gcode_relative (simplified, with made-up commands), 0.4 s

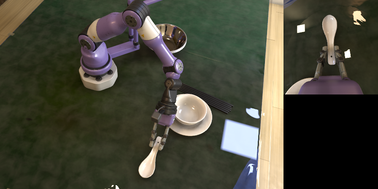R 379 64 19, 48 -49 -73, -77 -64 -8, 19. Camera 680 -149 797, -52 27 -81, 44 90 1

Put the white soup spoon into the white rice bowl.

G91 G1 X-0.9 Y-0.4 Z5.1 A-0.1 B-0.1 C-0.3 S10.8
